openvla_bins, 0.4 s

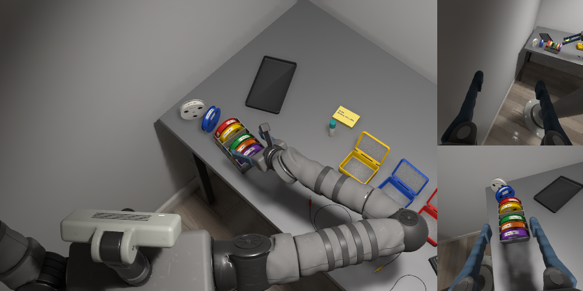R 96 -2 1645, -39 -22 90, 80 -57 20, 92. L -673 249 1354, 40 -47 79, 89 40 -21, 124. Camera 1594, -11 -47 -88

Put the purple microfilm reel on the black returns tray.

134 140 150 128 127 126 189 128 128 128 128 128 128 255
